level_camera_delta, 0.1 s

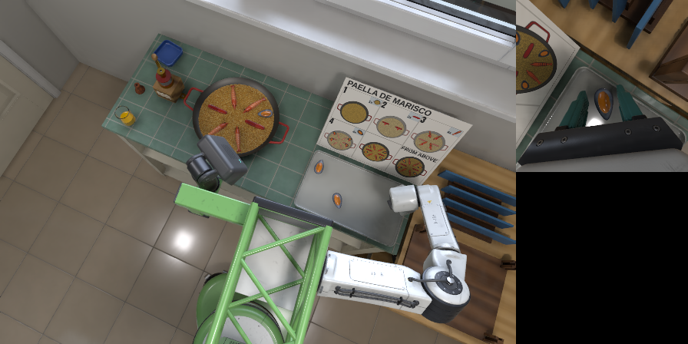R 519 1191 220, 38 91 14, 33 0 -94, 52. Base. Camera 2004, 0 96 27, 100 0 0

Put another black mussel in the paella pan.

R502509500501500500477 B500500500
